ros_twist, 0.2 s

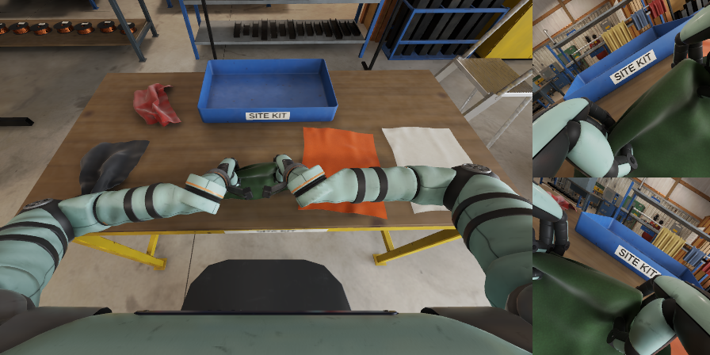R 415 -24 48, 14 27 -95, 99 4 16, 0, tips 15 34 89, 16 47 92, 6 38 53. L 407 79 48, 19 -25 -95, -98 -12 -16, 0, tips 15 -31 93, 16 -45 92, 5 -38 50. Base. Head 0 55. Camera 99 0 556, 52 0 -86, 0 -100 0

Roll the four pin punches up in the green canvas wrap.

right_twist: {linear: {x: 0.055, y: 0.003, z: 0.005}, angular: {x: 0.01, y: 0.08, z: 0.04}}
right_gripper: {position: 0.000}
right_thumb: {thumb_x: 0.000, thumb_y: 0.000, thumb_z: 0.000}
right_index: {index_x: 0.000, index_y: 0.000, index_z: 0.000}
right_middle: {middle_x: 0.000, middle_y: 0.000, middle_z: 0.000}
left_twist: {linear: {x: 0.054, y: 0.005, z: 0.001}, angular: {x: -0.01, y: 0.13, z: -0.05}}
left_gripper: {position: 0.000}
left_thumb: {thumb_x: 0.000, thumb_y: 0.000, thumb_z: 0.000}
left_index: {index_x: 0.000, index_y: 0.000, index_z: 0.000}
left_middle: {middle_x: 0.000, middle_y: 0.000, middle_z: 0.000}
cmd_vel: {linear: {x: 0.000, y: 0.000}, angular: {z: 0.00}}
head: {pan: 0.00, tilt: 0.00}
